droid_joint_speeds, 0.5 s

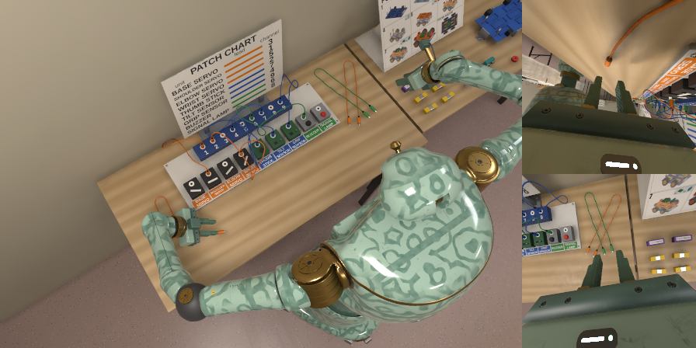R joints 89 94 -82 130 97 -78 58, 416 -399 251, 49 4 -87, 7 -100 -1, 26. L joints 52 64 -69 71 156 -103 94, 385 363 60, -28 -69 -66, 93 -38 0, 26. Torso joints 365. Base. Camera 35 424 1412, 29 -21 -93, -55 -83 1

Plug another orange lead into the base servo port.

[0.00, 0.00, 0.00, 0.00, 0.00, 0.00, 0.00, 0.76, -0.02, -0.03, 0.00, -0.05, 0.02, -0.02, -0.04, 0.76, 0.000, 0.000, 0.000, 0.000]
